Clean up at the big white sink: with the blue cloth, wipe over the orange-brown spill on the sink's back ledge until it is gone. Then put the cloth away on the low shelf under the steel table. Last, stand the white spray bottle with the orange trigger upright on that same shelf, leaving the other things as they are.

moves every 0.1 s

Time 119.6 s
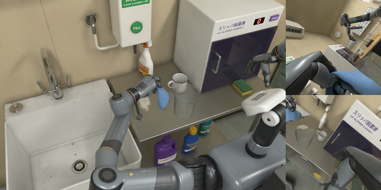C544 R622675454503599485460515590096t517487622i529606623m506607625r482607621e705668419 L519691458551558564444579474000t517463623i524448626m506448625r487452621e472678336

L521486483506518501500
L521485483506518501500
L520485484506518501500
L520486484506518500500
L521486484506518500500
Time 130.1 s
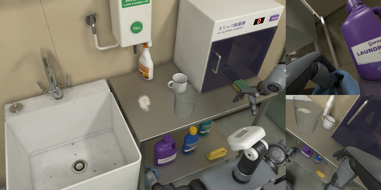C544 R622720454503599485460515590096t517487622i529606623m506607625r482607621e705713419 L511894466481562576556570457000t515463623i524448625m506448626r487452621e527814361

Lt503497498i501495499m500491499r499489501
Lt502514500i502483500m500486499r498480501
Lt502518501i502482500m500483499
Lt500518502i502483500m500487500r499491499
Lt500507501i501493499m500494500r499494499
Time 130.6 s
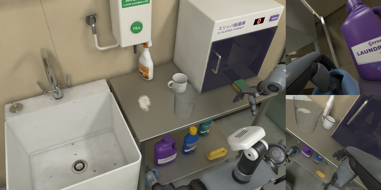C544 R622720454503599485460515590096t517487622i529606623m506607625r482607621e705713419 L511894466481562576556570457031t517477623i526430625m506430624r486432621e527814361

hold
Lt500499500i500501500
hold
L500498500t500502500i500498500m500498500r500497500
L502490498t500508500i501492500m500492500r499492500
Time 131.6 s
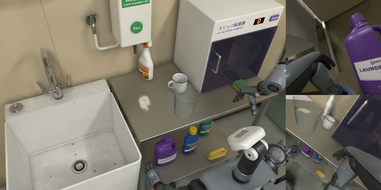C544 R622720454503599485460515590096t517487622i529606623m506607625r482607621e705713419 L516879462486561578556569455060t517491624i527415625m506415624r484415621e523814343

L530457487504511494500
L535459487505513492500
L538463487505514490500
L540466488504515490500
L540468489503516489500e484488485
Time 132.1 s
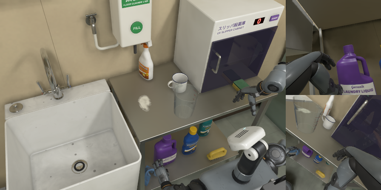C544 R622720454503599485460515590096t517487622i529606623m506607625r482607621e705713419 L536858455513555582555565447060t517491624i527415625m506415624r484415621e518808325

L541470489503516488500
L541471489502516488500
L541472490502517489500
L540471489502517489500
L540470489501516488500
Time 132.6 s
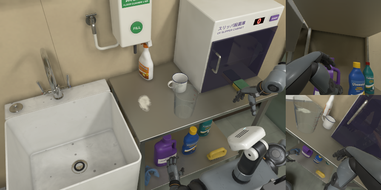C544 R622720454503599485460515590096t517487622i529606623m506607625r482607621e705713419 L559841448548546575550556434060t517491624i527415625m506415624r484415621e511803321

L541470489500516488500
L541469489501516488500
L541468488501516488500
L541468488500515488500
L540468488500515488500
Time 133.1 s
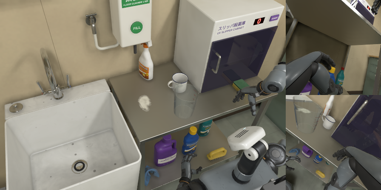C544 R622720454503599485460515590096t517487622i529606623m506607625r482607621e705713419 L580826442574533559541547422060t517491624i527415625m506415624r484415621e508802321

L537470489500514489500
L530476491500511491500
L521483494500508494500
L511491497500505497500
L503497499
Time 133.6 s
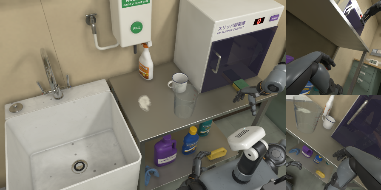C544 R622720454503599485460515590096t517487622i529606623m506607625r482607621e705713419 L596812436588520542531541414060t517491624i527415625m506415624r484415621e504803328

hold
hold
hold
R500498500 L500499500
R500495500e500495499 L500496500e504497497
R500492500e501491498 L500492500e505493496
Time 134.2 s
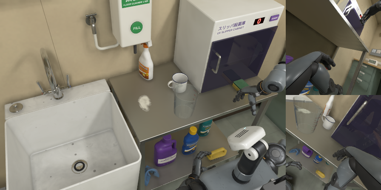C544 R622719454503599485460515590096t517487622i529606623m506607625r482607621e705712419 L596812436589520542531541414060t517491624i527415625m506415624r484415621e504802328

R500489500e501488499 L500488500e503489498
R500486500e500486500 L500485500e501485500
R500482500e500482500 L500482500e501482500
R500479500e500480500 L500480500e499479501
R500477500e499479501 L500477500e496478504
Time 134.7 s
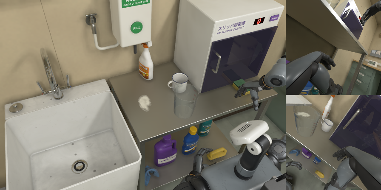C544 R622710454503599485460515590096t517487622i529606623m506607625r482607621e705704419 L596803436589520542531541414060t517491624i527415625m506415624r484415621e504793328

R500474500e498479503 L500474500e491476508
R500476500e499479503 L500475500e493477506
R499479500e500479500 L500478500e500479501
R500481499e501480499 L500480500e503480498
R500479500e500479500 L500479500e500479500
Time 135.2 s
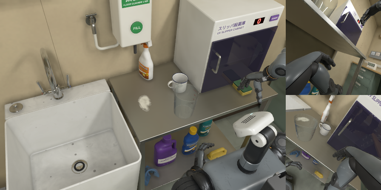C544 R622698454503599485460515590096t517487622i529606623m506607625r482607621e704692420 L596790436589520542531541414060t517491624i527415625m506415624r484415621e502781329

R500477500e500479500 L500478500e499479501
R500480500e500480500 L500480500e501480500
R500480500e500480500 L500480500e501480500
R500480500e501480499 L500480500e501480499
R500479500e500480500 L500479500e499479501
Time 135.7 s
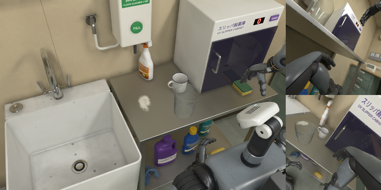C544 R622686454503599485460515590096t517487622i529606623m506607625r482607621e704681420 L596779436589520542531541414060t517491624i527415625m506415624r484415621e502770330

R499480500e500480500 L500480500e500480500
R499480500e500480500 L500480500e501480500
R500481500e501480499 L500480500e501480499
R500480500e501480499 L500480500e502480499
R500479500e500480500 L500479500e499479501
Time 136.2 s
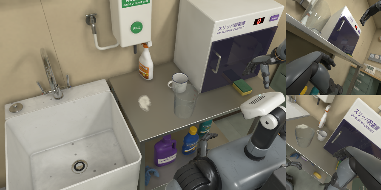C544 R622675454503599485460515590096t517487622i529606623m506607625r482607621e704670420 L596768436589520542531541414060t517491624i527415625m506415624r484415621e502759330

R500478500e500480500 L500479500e499479501
R500479500e500480500 L500479500e500480500
R500480500e500481500 L500480500e501480500
R500480500e501481500 L500480500e501480500
R500481500e501480499 L500480500e501480499
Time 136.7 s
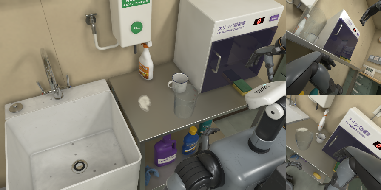C544 R622664454503599485460515590096t517487622i529606623m506607625r482607621e704659420 L596757436589520542531541414060t517491624i527415625m506415624r484415621e502748330

R500481500e501480499 L500480500e502480499
R500479499e500479500 L500479500e500479500
R500479499e500479499 L500479500e501479500
R500479500e500479500 L500479500e500479500
R500478500e500479500 L500479500e499479501
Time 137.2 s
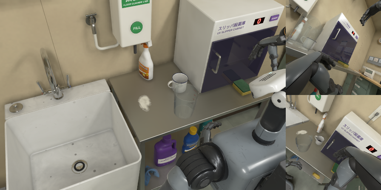C544 R622653454503599485460515590096t517487622i529606623m506607625r482607621e704648420 L596746436589520542531541414060t517491624i527415625m506415624r484415621e502737330

R500479500e500480500 L500480500e501480499
R500480500e500480500 L500480500e501480499
R500480500e500480500 L500479500e500479500
R500479500e500479500 L500478500e499478501
R500479500e501479499 L500479500e501479499
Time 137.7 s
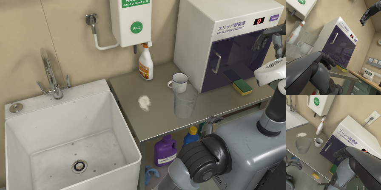C544 R622642454503599485460515590096t517487622i529606623m506607625r482607621e704637420 L596735436589520542531541414060t517491624i527415625m506415624r484415621e502726330

R500478500e500479500 L500479500e500479500
R500479500e500479500 L500479500e500479500
R499480500e500479499 L500479500e501479499
R499480500e500479499 L500479500e501479499
R500479500e500480500 L500479500e500479500
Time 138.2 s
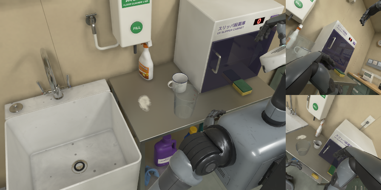C544 R622632454503599485460515590096t517487622i529606623m506607625r482607621e704625420 L596725436589520542531541414060t517491624i527415625m506415624r484415621e502715330

R500480500e501480499 L500480500e502480499
R500483500e502481497 L500483500e506481495
R500486500e502482496 L500486500e510484492
R501489499e501487497 L500490499e507488494
R501493499e501493499 L500494499e501493498
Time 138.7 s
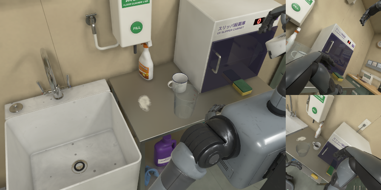C544 R622622454503599485460515590096t517487622i529606623m506607625r482607621e705616419 L596715436589520542531541414060t517491624i527415625m506415624r484415621e505705327

L500497500e499497501
R499499501 Le499499501
Le499500501
Le499500500
Le499500500
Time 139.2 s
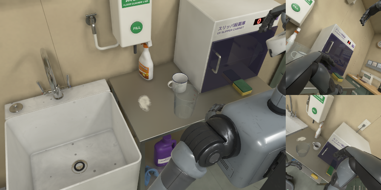C544 R622622454503599485460515590096t517487622i529606623m506607625r482607621e705615419 L596714436589520542531541414060t517491624i527415625m506415624r484415621e505705327

Le499500500
R500499500 Le499500500
R500500500
L499495506501499499500
L498487514501497498500
L495477524501495497500
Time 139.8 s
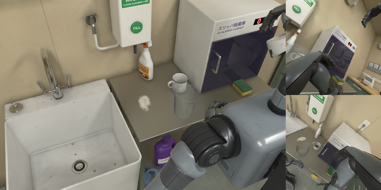C544 R622622454503599485460515590096t517487622i529606623m506607625r482607621e705615419 L596711440588518545534541416060t517491624i527415625m506415624r484415621e504705331

L492470532502494496500
L489468536501492496500
L487467538500490496500
L484467538500488496500
L481468537499486497500e500499532
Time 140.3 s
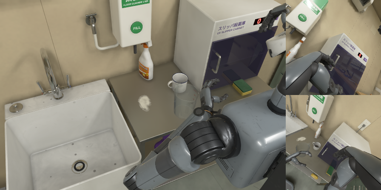C544 R622622454503599485460515591096t517487622i529606623m506607625r482607621e705615419 L588693461579511560552539424060t517491624i527415625m506415624r484415621e497704351

L478470536497485497500e502499530
L476472535497484497500
L474475534496483497500
L473478531495482497500
L473481528495482497500
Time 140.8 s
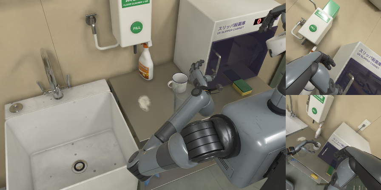C544 R622622454503599485460515590096t517487622i529606623m506607625r482607621e705615419 L574680480559513580575530440060t517491624i527415625m506415624r484415621e500704367

L473484526495482497500
L472486525495482497500
L472489525495482496500
L472492524496482496500
L471494523496482496500
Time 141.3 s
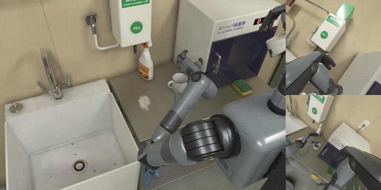C544 R622622454503599485460515590096t517487622i529606623m506607625r482607621e705615419 L558674494531518593592520466060t517491624i527415625m506415624r484415621e508705378

L470497523497482496500
L469500522498482495500
L468504521498482495500
L468507520498482496500
L467511519499482496500
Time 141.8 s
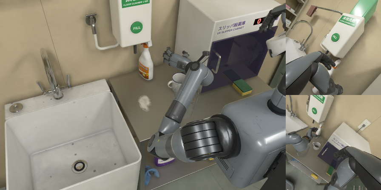C544 R622622454503599485460515590096t517487622i529606623m506607625r482607621e705615419 L540676506501521598599511497060t517491624i527415625m506415624r484415621e518705388

L465515518500482495500
L465519519501482495500e503487520
L463520522501482496500e499482524
L462519525501484497500e505482525
L465519528500486497500e511482525
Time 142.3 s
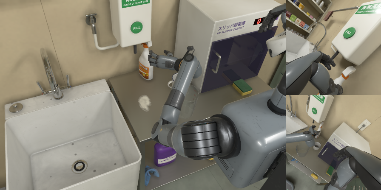C544 R622622454503599485460515591096t517487622i529606623m506607625r482607621e705615419 L519687518472521594596503528060t517491624i527415625m506415624r484415621e522698399

L473515525500490497500
L482510520500494498500
L490505511500497499500
hold
L500500500500500500500
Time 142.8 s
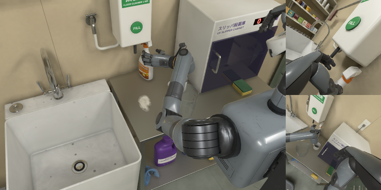C544 R622622454503599485460515590096t517487622i529606623m506607625r482607621e705615419 L512691525464522591593500537060t517491624i527415625m506415624r484415621e526692406

L500500500
hold
L498501507500498500500
L495502515500496499500
L492502522500496499500
L491504526500497499500e512466526
